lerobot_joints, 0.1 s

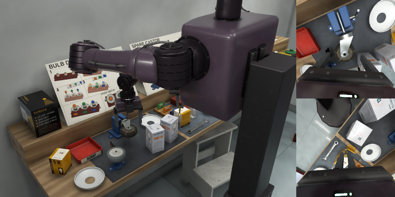R joints 100 47 -127 124 -62 -10 -149, 352 -193 154, 0 -1 -100, 75 66 0, 12. L joints 86 17 -112 89 -67 -4 -48, 457 49 125, 0 0 -100, -50 -86 0, 97. Torso joints 900. Base. Camera -343 743 810, 62 -63 -47, -72 -69 -1
{"right_j1.pos": 100.2, "right_j2.pos": 46.8, "right_j3.pos": -127.1, "right_j4.pos": 123.7, "right_j5.pos": -61.5, "right_j6.pos": -10.5, "right_j7.pos": -149.0, "right_grip.pos": 11, "left_j1.pos": 86.0, "left_j2.pos": 17.5, "left_j3.pos": -111.6, "left_j4.pos": 89.2, "left_j5.pos": -66.9, "left_j6.pos": -4.0, "left_j7.pos": -48.4, "left_grip.pos": 88, "t1.pos": 900.2, "forward.pos": 0.0, "left.pos": 0.0, "turn_left.pos": 0.0}

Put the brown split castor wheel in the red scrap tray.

{"right_j1.pos": 100.1, "right_j2.pos": 46.3, "right_j3.pos": -126.8, "right_j4.pos": 123.7, "right_j5.pos": -61.6, "right_j6.pos": -10.4, "right_j7.pos": -148.5, "right_grip.pos": 0, "left_j1.pos": 85.9, "left_j2.pos": 17.7, "left_j3.pos": -111.7, "left_j4.pos": 89.2, "left_j5.pos": -66.8, "left_j6.pos": -4.0, "left_j7.pos": -48.6, "left_grip.pos": 88, "t1.pos": 900.2, "forward.pos": -0.2, "left.pos": 0.0, "turn_left.pos": 0.0}
